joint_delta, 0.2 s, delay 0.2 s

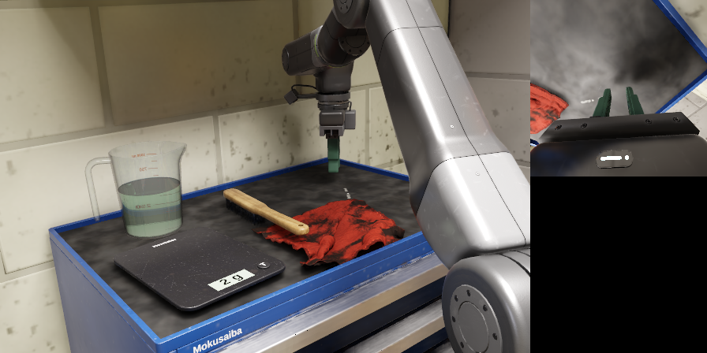R joints 13 53 46 0 80 -65, 691 -215 44, 1 0 -100, 78 -62 0, 27. Torso joints 458. Camera -206 386 343, 86 -42 -28, -45 -89 -6

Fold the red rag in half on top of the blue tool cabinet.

R479381720500403530518
